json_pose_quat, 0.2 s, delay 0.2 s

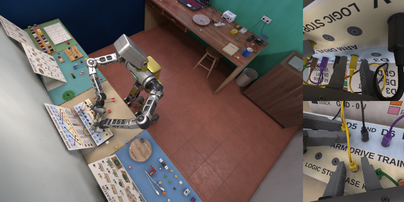R 550 41 63, 61 35 -71, 50 -87 0, 28. L 607 94 65, 54 -49 -69, 67 74 -1, 24. Base. Camera 515 620 1245, -34 -32 -88, -78 62 8
{"right": {"position": [0.550, 0.041, 0.063], "rotation": [0.098, -0.894, -0.238, -0.367], "gripper": 0.028}, "left": {"position": [0.607, 0.094, 0.065], "rotation": [0.369, 0.329, 0.857, -0.145], "gripper": 0.024}, "base": [0.000, 0.000, 0.000]}

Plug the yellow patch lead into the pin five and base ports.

{"right": {"position": [0.486, 0.000, 0.100], "rotation": [0.107, -0.920, -0.166, -0.340]}, "left": {"position": [0.528, 0.132, 0.107], "rotation": [0.367, 0.314, 0.862, -0.153]}}
